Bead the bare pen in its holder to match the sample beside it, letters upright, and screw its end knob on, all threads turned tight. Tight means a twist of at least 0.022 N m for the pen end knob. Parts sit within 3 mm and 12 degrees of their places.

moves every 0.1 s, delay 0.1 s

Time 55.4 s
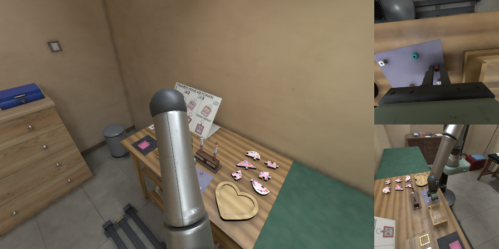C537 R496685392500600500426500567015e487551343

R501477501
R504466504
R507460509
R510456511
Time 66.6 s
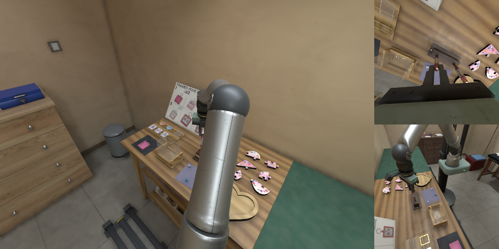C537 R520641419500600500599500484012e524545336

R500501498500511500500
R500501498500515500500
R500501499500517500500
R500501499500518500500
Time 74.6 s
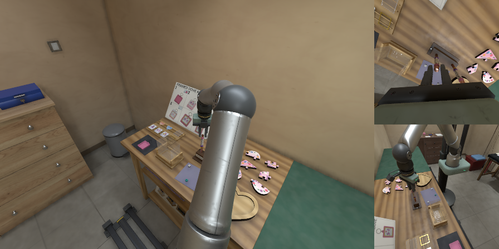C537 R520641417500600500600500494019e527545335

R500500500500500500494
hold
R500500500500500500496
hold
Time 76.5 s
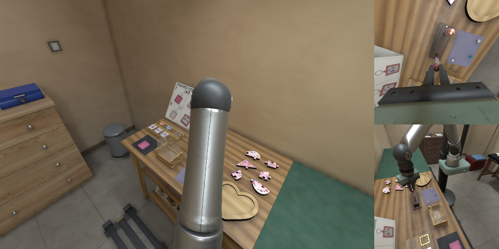C537 R520641417500600500454500411012e511543336

R500500500500552500500
R500500500500551500500
R500500501500551500500
R500500500500552500500
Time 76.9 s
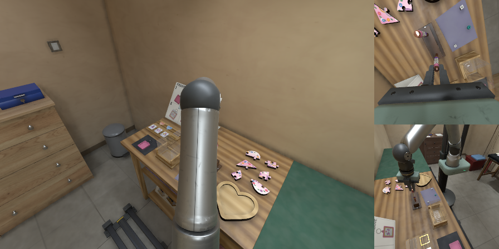C537 R520641417500600500404500471012e505543337

R500500500500552500500
R500500500500552500500
R500500500500552500500
R500500500500551500500
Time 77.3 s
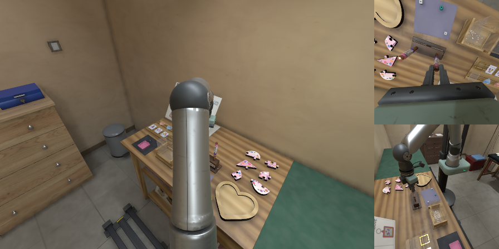C537 R520641417500600500413500548012e499544338

R500500500500551500500
R500500500500552500500
R500500500500552500500
R500500500500552500500
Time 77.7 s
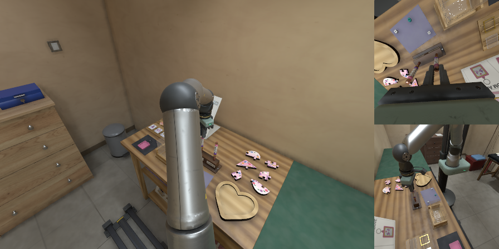C537 R520641417500600500474500596012e492546339

R500500500500552500500
R500500500500552500500
R500500501500552500500
R500500500500551500500
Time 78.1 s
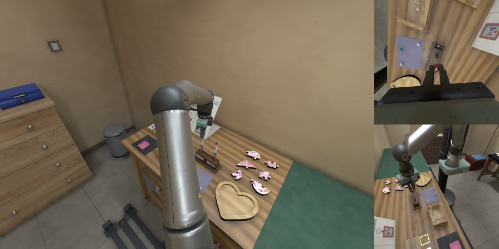C537 R520641417500600500551500586012e486549341

R500500500500551500500
R500500500500552500500
R500500500500552499500
R500500500500551499500
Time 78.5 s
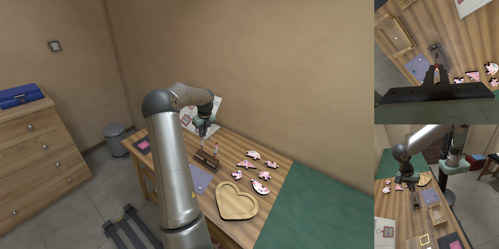C537 R520641417500600500597501524012e479553342

R500500500500549500500
R501500500500544500500
R500500500500526500500
hold
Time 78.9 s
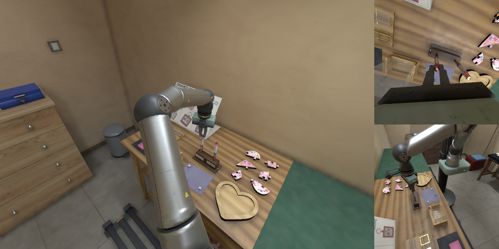C537 R520641417500600500590500457012e475556344

R500500500500501500500
hold
R500500500500500500510
R500500500500500500507
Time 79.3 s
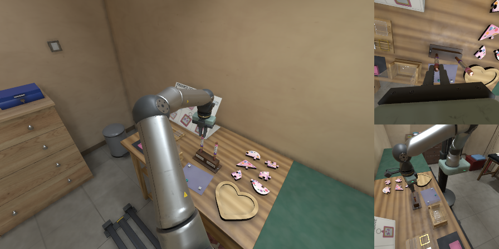C537 R520641417500600500589500454013e475556344

hold
hold
R501500500500497500500
R501500500500480500500
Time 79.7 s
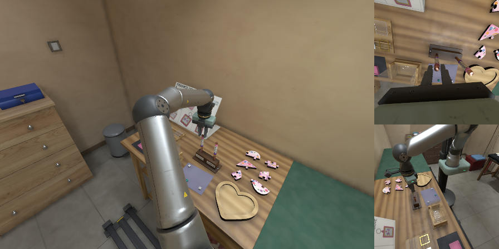C537 R520641417500600500589500455019e475556344

R500500500500463500500
R500500500500453500500
R499500500500449500500
R500500500500448500500
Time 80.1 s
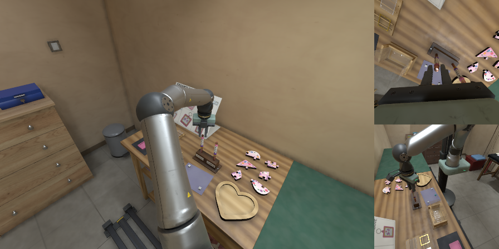C537 R520641417500600500599500511019e480552342

R500500500500448500500
R500500500500448500500
R500500500500448501500
R500500500500448501500
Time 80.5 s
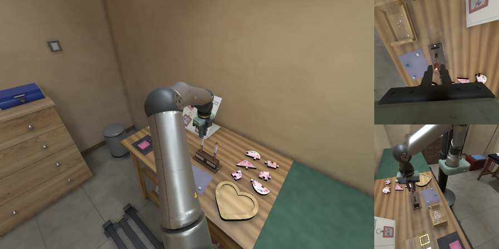C537 R520641417500600500561500579019e487548341

R500500500500448500500
R500500500500448500500
R500500500500448500500
R500500500500448500500
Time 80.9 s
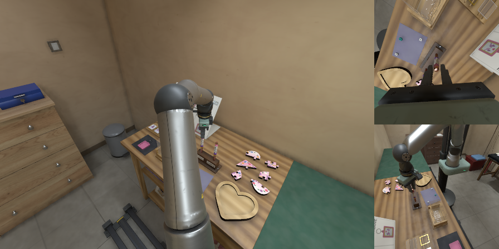C537 R520641418500600500485500599019e493546339

R500500500500448500500
R501500500500448500500
R500500500500449500500
R500500500500448500500
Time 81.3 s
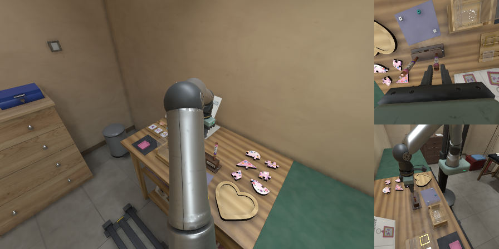C537 R520641418500600500419500558019e500544338

R500500500500448500500
R500500500500448500500
R500500500499448500500
R500500500499448500500
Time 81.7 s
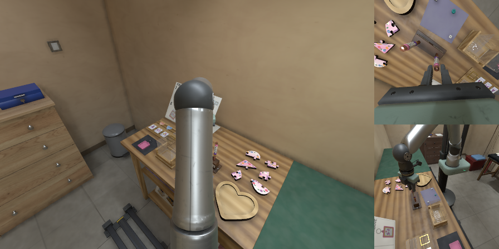C537 R520641418500600500402500482019e506543337

R500500500500448500500
R500500500500448500500
R500500500500449500500
R500500500500449501500
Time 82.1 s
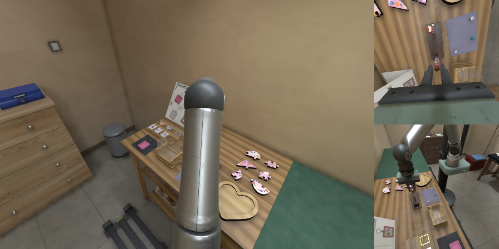C537 R520641418500600500445500417019e511543336

R500500499500448501500
R500500500500448500500
R500500500500448500500
R500500500500448500500
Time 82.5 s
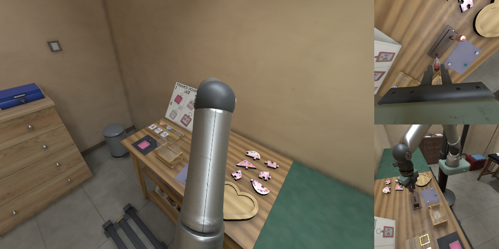C537 R520641418500600500521500402019e517544336

R500500500500448500500
R499500500500448500500
R500500500500448501500
R500500500500451501500
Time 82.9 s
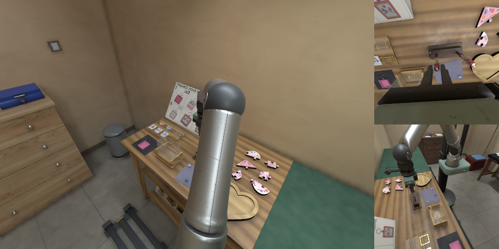C537 R520641417500600499585499447019e523545335

R500500500501457500500e516503499
R500500500500474500500
R501500500500491500500
hold
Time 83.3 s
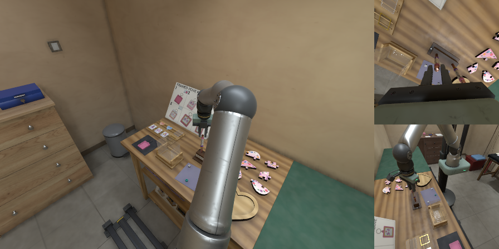C537 R520641418500600500600500496019e528546335

hold
R500500500500501500494
hold
R500500500500500500495
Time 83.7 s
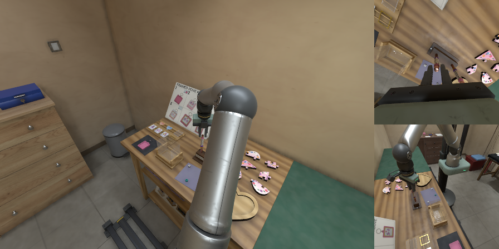C537 R520641418500600500600500496013e528546335

hold
hold
hold
R500500500500500500496
R500500500500503500500
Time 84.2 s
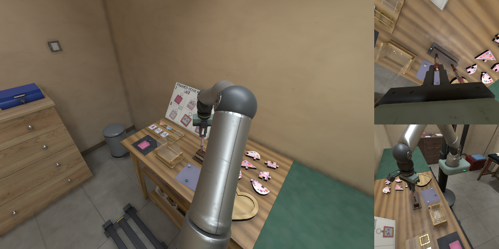C537 R520641418500600500600500496012e528546335

R500500500500519500500
R500500500500537500500
R500500500500548500500
R500500500500551500500
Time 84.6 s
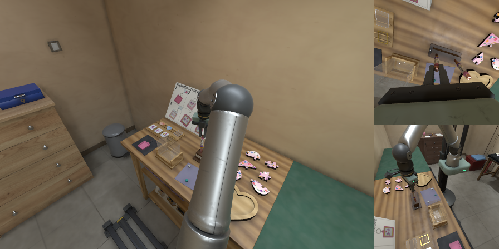C537 R520641417500600500586500449012e524545335

R500500500500552500500
R500500500500553500500
R500500500500553500500
R500500500500552500500
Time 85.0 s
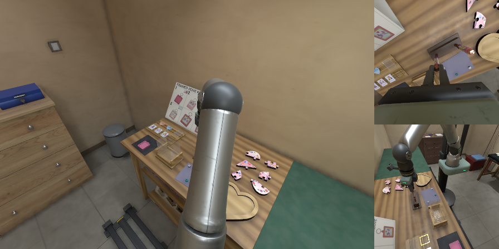C537 R520641417500600500523500403012e518544336

R499500500500552500500
R500500500500553500500
R500500501500553500500
R500500501500552500500
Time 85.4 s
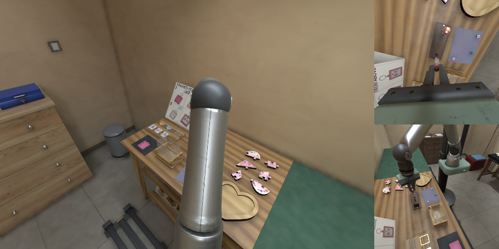C537 R520641417500600500445500417012e512543336

R500500500500552500500
R500500500500553500500
R500500500500553500500
R500500500500552500500
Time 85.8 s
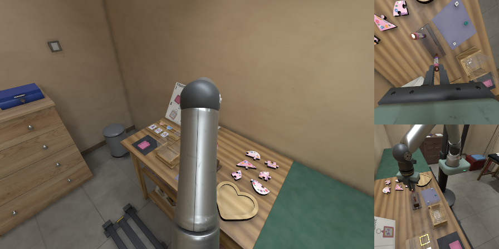C537 R520641417500600500402500483012e505543337

R500500500500552500500
R500500500500553500500
R500500500500553500500
R500500500500552500500
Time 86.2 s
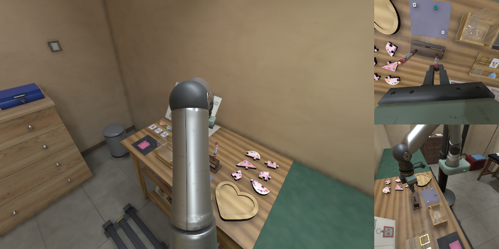C537 R520641417500600500420500559012e499544338

R500500500500552500500
R500500500500553500500
R500500501500553500500
R500500501500552500500
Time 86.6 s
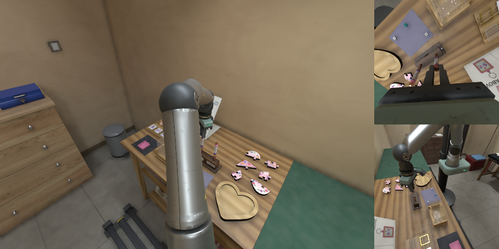C537 R520641418500600500488500599012e493546339

R500500500500552500500
R500500500500553500500
R500500500500553500500
R500500500500552500500
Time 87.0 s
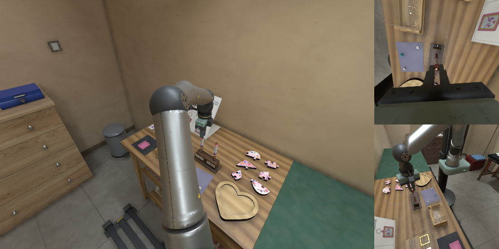C537 R520641417500600500563500577012e486549341

R500500500500547500500
R500501500500540500500
R500501500500533500500
R500500500500528500500
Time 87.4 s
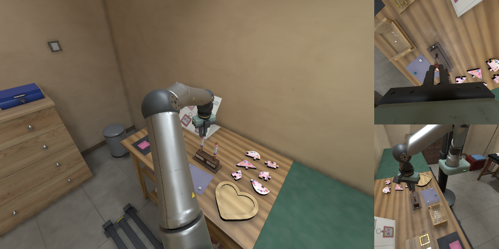C537 R520641417500600500597500525012e481552342

R500500500500521500500
R500500500500514500500
R500500500500507500500
hold
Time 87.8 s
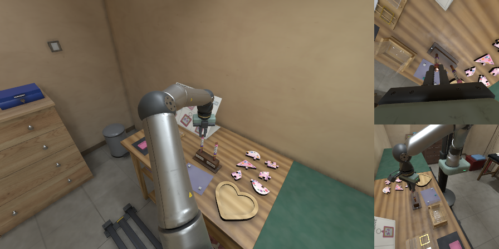C537 R520641417500600500600500502012e479553343

hold
hold
hold
R500500500500510500500
R500500500500518500500
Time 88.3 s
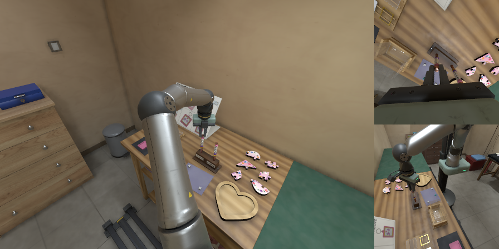C537 R520641417500600500600500496012e479553343

R500500500500513500500
hold
hold
hold
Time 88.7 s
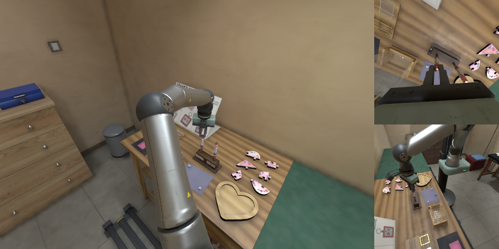C537 R520641417500600500599500484012e478554343

hold
R500500500500500500518
hold
hold
hold
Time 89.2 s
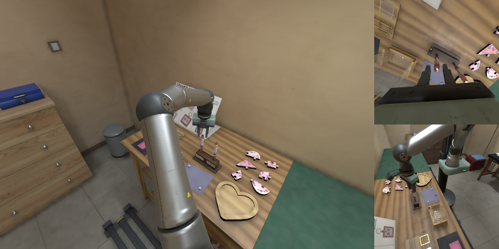C537 R520641417500600500599500484030e478554343

R500496500500500500504
R501487500
R500476500500500500507
R500467500
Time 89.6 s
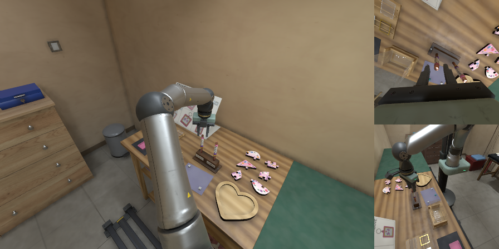C537 R520637417500600500599500484041e478552341

R500462501500500500506
R500463500
R499469500500500500503
R500477500
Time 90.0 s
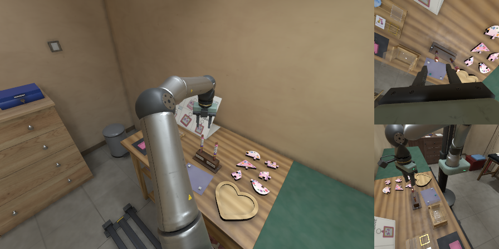C537 R520621418500600500599500484050e480548338

R500487500
R500495500
hold
hold
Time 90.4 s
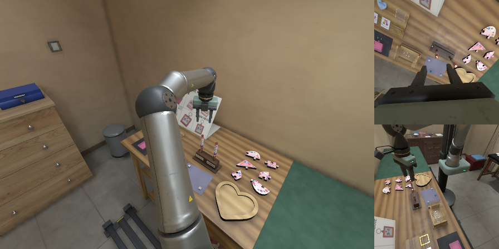C537 R520616418500600500599500484050e480547337

hold
hold
hold
hold
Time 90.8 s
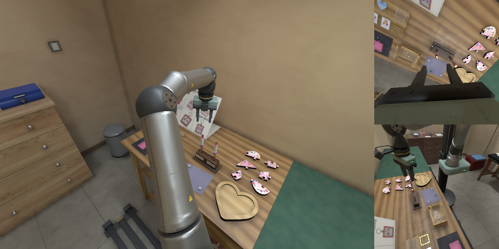C537 R520616418500600500599500484050e480547337

hold
hold
hold
hold
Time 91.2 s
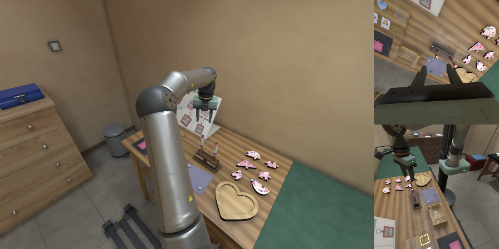C537 R520616418500600500599500484050e480547337

hold
hold
hold
hold
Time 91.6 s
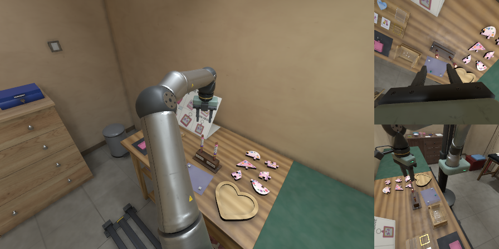C537 R520616418500600500599500484050e480547337

hold
hold
hold
hold
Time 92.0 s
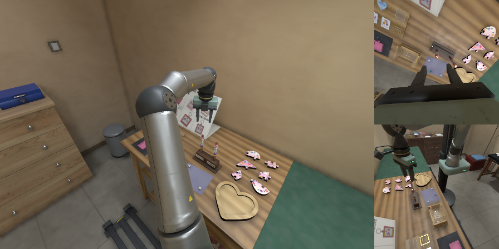C537 R520616418500600500599500484050e480547337

done
